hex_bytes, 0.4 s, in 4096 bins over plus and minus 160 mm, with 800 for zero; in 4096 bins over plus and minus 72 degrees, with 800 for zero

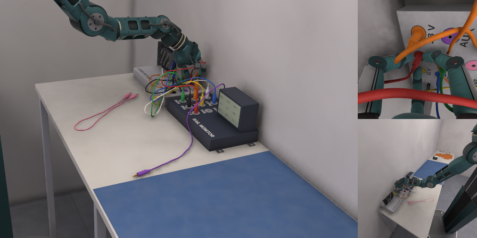R 81 616 1551, 21 92 33, -98 18 13, 23, tips 0 -20 152, 17 10 153, -17 10 152. Base. Camera 677, 3 45 89, 100 -6 0

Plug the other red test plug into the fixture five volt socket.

70F7C5573800800800D7F80080E8017DD7EE7F780D7F77FE800800800
